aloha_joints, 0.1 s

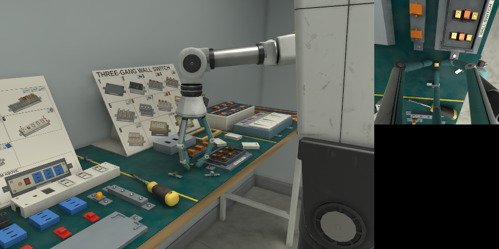R joints 46 63 -60 105 -111 84 61, 437 -298 15, 0 0 -100, -92 40 0, 27, tips 0 -20 200, 17 10 200, -18 10 200. Torso joints 396. Base. Camera -28 354 359, 57 -77 -27, -80 -59 1
[0.803, 1.105, -1.042, 1.824, -1.941, 1.472, 1.061, 0.16, 0.000, -0.020, 0.200, 0.017, 0.010, 0.200, -0.018, 0.010, 0.200, 0.396, 0.000, 0.000, 0.000]

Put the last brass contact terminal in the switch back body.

[0.803, 1.105, -1.042, 1.824, -1.941, 1.472, 1.062, 0.12, 0.000, -0.015, 0.200, 0.012, 0.007, 0.200, -0.013, 0.007, 0.200, 0.396, 0.000, 0.000, 0.000]
